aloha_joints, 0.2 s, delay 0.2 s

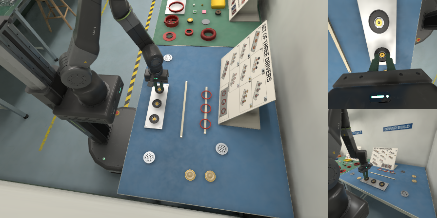R joints -28 43 118 0 19 119, 377 96 43, 0 0 -100, -100 0 0, 19. Torso joints 493. Base. Camera 551 -449 840, -14 46 -88, 99 13 -9
[-0.492, 0.745, 2.067, -0.007, 0.330, 2.073, 0.17, 0.493, 0.000, 0.000, 0.000]

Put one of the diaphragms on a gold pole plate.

[-0.397, 0.696, 2.035, -0.006, 0.412, 1.977, 0.48, 0.493, 0.000, 0.000, 0.000]
